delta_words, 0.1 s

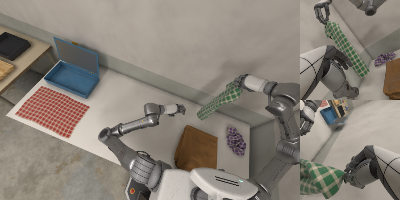R 581 591 449, 20 82 54, -88 -10 47, 0, tips 18 46 133, 26 60 136, 7 59 135, -11 54 132. L 323 900 386, 61 79 11, -78 62 -13, 59, tips 12 -14 134, 25 -89 135, 7 -89 135, -12 -89 131. Base. Camera 1982, 12 87 47, 99 -14 0

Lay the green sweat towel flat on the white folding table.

R right 1t501514495i497489495m500494498r500500500 L right 1 open 1t500500500i500500500m500500500r500501500 B500501500
